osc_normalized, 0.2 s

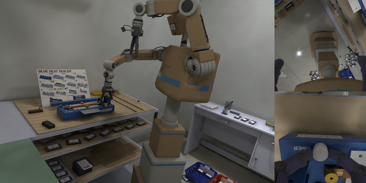R 427 -299 90, 0 -1 -100, 86 51 0, 21, tips 0 -19 146, 0 19 146. L 341 58 526, 0 0 -100, 0 -100 0, 126, tips 0 75 146, 0 -74 147. Base. Camera 579 1134 600, -26 -93 -25, -96 22 15

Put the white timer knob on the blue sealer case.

[0.003, -0.003, -0.023, 0.000, 0.000, 0.000, 0.89, 0.000, 0.000, 0.000, 0.000, 0.000, 0.000, 0.000, 0.000, 0.000, 0.000, 0.000, 0.000, -1.00, 0.000, 0.000, 0.000, 0.000, 0.000, 0.000, 0.000, 0.000, 0.000]
